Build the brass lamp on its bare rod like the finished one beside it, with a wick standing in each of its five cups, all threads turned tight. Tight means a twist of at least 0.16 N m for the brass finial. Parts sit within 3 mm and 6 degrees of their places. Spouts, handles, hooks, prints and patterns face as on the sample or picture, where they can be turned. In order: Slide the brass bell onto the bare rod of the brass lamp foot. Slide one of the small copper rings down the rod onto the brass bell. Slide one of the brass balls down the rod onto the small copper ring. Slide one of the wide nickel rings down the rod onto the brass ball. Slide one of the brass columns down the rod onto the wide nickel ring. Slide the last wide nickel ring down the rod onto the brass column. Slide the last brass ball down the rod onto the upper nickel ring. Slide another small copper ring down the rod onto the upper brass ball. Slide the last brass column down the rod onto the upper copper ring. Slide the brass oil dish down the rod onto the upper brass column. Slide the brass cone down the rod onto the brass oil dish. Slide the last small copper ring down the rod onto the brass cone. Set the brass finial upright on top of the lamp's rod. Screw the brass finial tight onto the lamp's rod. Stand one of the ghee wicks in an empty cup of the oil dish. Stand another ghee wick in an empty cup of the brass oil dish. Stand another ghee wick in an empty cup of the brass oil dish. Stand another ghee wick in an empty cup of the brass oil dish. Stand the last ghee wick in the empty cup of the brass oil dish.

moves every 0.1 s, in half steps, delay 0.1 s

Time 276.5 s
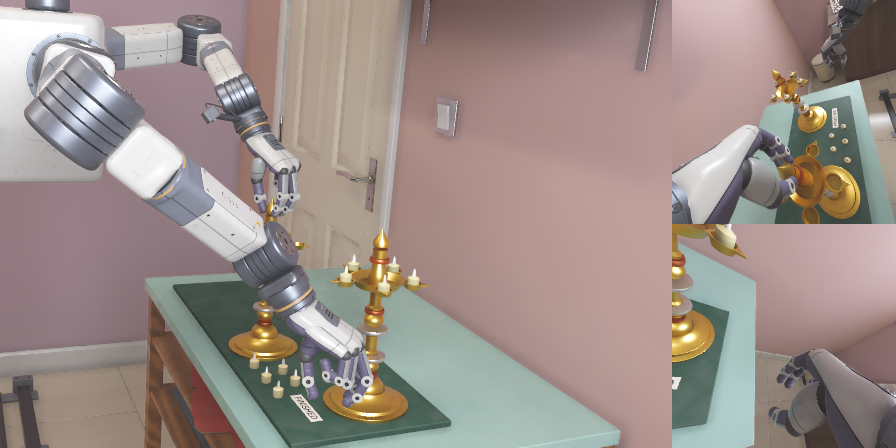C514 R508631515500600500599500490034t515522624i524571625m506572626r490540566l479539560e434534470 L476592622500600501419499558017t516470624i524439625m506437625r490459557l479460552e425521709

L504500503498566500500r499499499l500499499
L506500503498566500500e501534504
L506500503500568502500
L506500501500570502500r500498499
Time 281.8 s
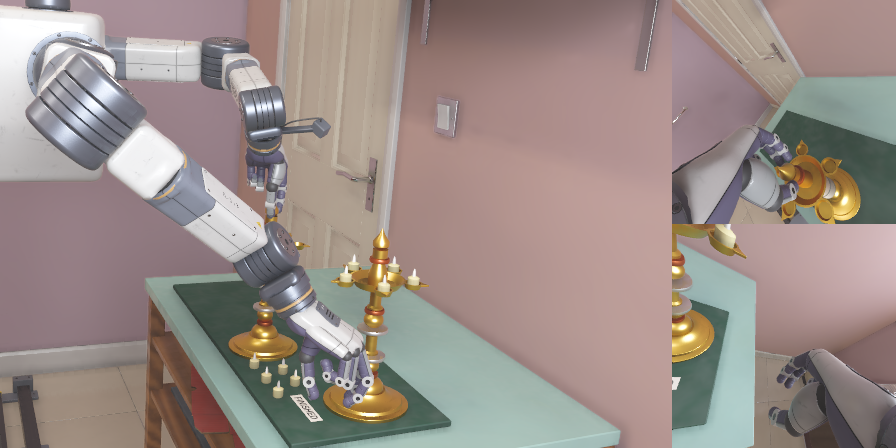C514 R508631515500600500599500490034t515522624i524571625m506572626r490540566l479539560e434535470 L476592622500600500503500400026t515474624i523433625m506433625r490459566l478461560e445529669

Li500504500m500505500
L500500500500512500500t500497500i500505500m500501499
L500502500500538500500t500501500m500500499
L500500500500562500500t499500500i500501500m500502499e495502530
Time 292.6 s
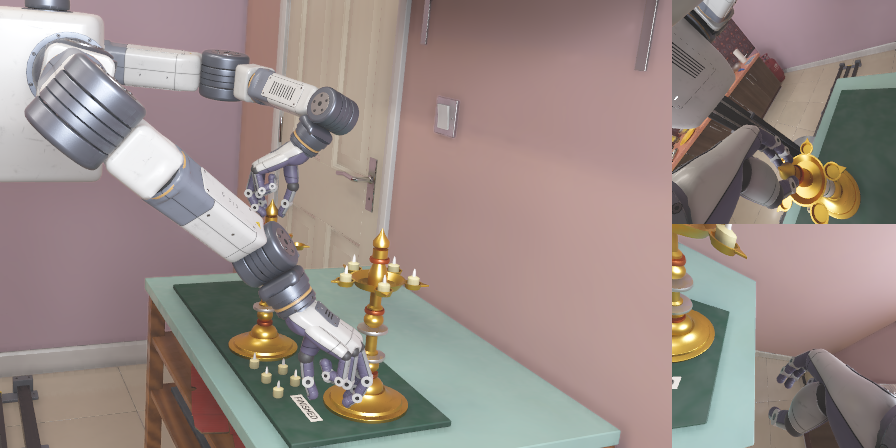C514 R508631515500600500599500490034t515522624i524571625m506572626r490540566l479539560e434534470 L476592622500600500598500479017t518470624i524437626m505438625r490457556l478458551e445536670

L502500500500458500500t500505500i500495500m500495500e496502522
L500500500500436500500t498508501i500491500m501491500r500502504l500501504
L500500500500414500500t498506501i500493500l500501503e483510560
L500500502500400502500t497503500i500496500m501496500r500502507l501502506
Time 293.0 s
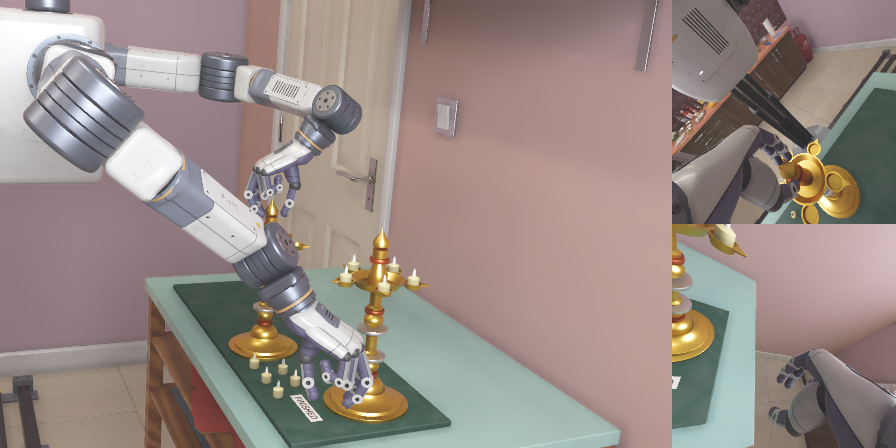C514 R508631515500600500599500490034t515522624i524571625m506572626r490540566l479539560e434534470 L476592622501600500599499516031t518476624i524430626m505431625r490458558l478459552e444537675

L500500502500394502500l500501503e463508591
L500500502498394500500i500501500
L500498500498394500500r500500502l500500502e451496595
L498500500498394500500r500500502
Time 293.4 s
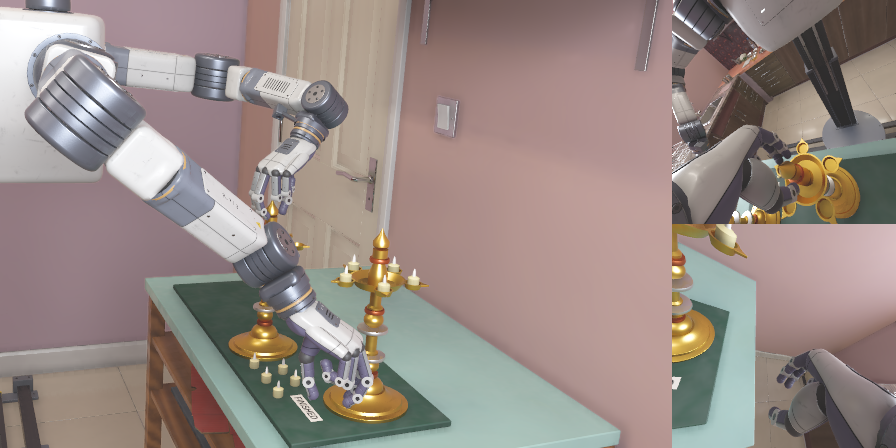C514 R508631515500600500599500490034t515522624i524571625m506572626r490540566l479539560e434534470 L477592622500600500559500581034t515478624i524428626m506428625r490459563l478460556e437539692

L498500500500394500500r500500502
L500500500500396500500r500500502l501500502e455454561
L500498500498408500500e466432541
L500500500498424498500
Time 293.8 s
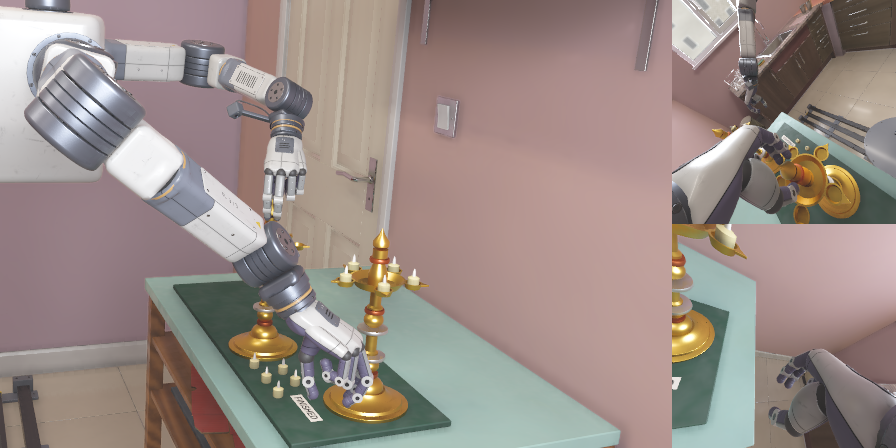C514 R508631515500600500599500490034t515522624i524571625m506572626r490540566l479539560e434534470 L476592623500600500479500598034t515478624i524429626m506428625r490459566l479461559e425530710

L498502498500432498500e487424504
L498500500500436500500
L498498500500436502500e496476499
L498500500500436502500e501534506
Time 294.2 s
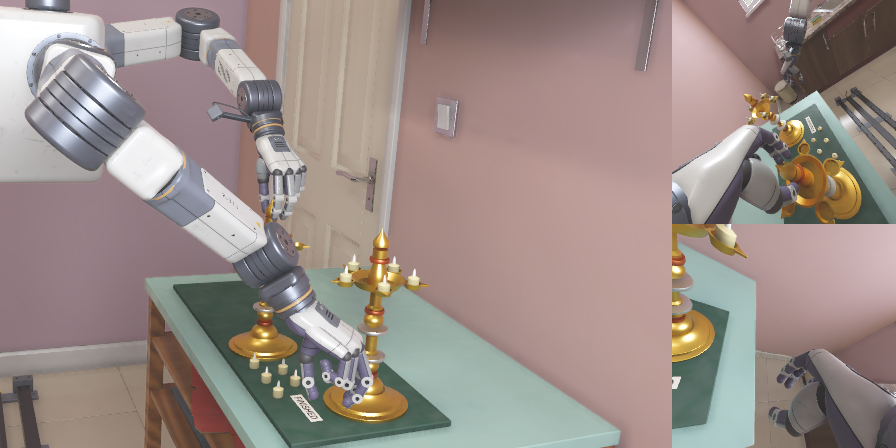C514 R508631515500600500599500490034t515522624i524571625m506572626r490540566l479539560e434534470 L476592622500600501441499581034t515478624i524429626m506428625r490459566l479461559e423518710

L502502500500434500500t500496501i500506500m500505500e505552507
L504500501498432498500
L502498498498442498500t500496500i500506500m500505500
L502498498500462500500t500494500i500506500m500505500
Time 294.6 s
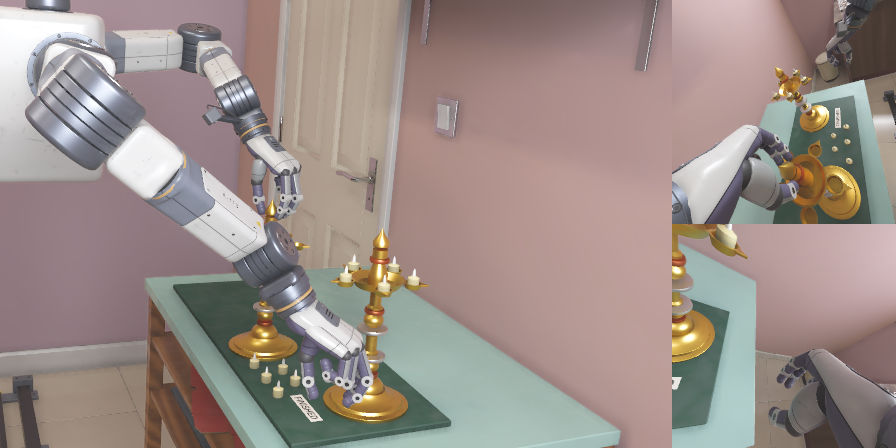C514 R508631515500600500599500490034t515522624i524571625m506572626r490540566l479539560e434534470 L476592623500600500410500544026t515475625i524434626m506433625r490459566l479461559e424525710

L500500498500482500500t500494500i500506500m500505500
L500500500500496500500t499500500i500506500m500505500
L500500502500514500500i500502500m500505500
L502502500500540500500t501493498i499504499m500502499
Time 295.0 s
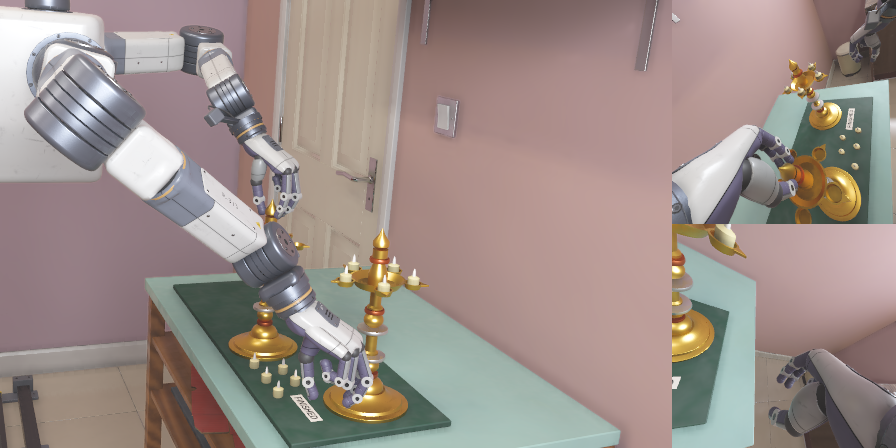C514 R508631515500600500599500490034t515522624i524571625m506572626r490540566l479539560e434534470 L476592622500600499407500536020t514474625i524438626m506438626r490459566l479461559e426526709

L500502500502560500500t502482495i498508497m500505497r500500498l500500498e486470512
L498502502502566500500t503472491i498512495m500508495r500500497
L500500502500564500500t502471490i497515494m500510495l501500497
L500498500498564500500t500474490r500500497
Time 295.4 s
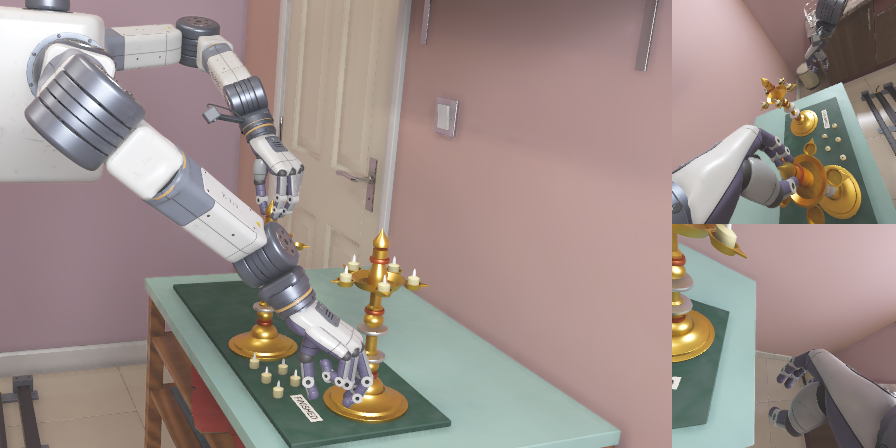C514 R508631515500600500599500490034t515522624i524571625m506572626r490540566l479539560e434534470 L476592623500600501432499573016t519469624i524437626m506439624r490459564l479461557e423522711

L500498498498568500500t497475491i497517494r500500497l501499498
L500498498498564500500t494475491l500500498
L498498498498542500500t491475491m500508497r500500497l500500498
hold
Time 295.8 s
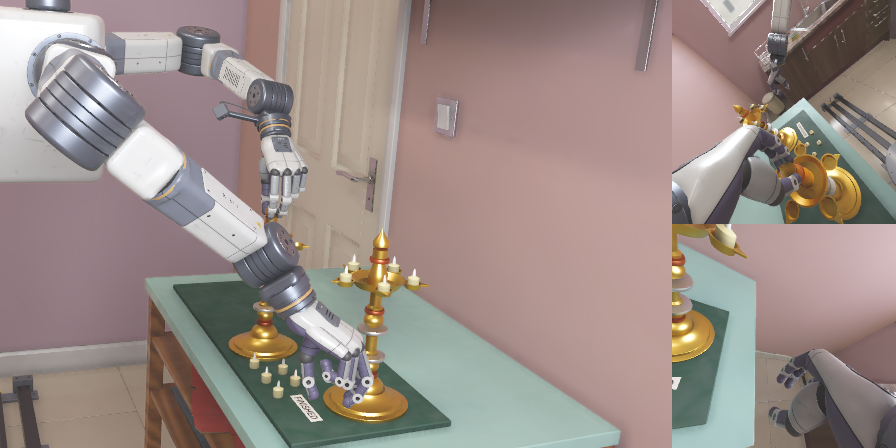C514 R508631515500600500599500490034t515522624i524571625m506572626r490540566l479539560e434534470 L476592622500600499465500594015t523469624i524438626m506441624r490459561l479460555e423527711

Lt489475490r500500497l500499498
hold
Lt488475490i497516494r500499497l500499498
hold
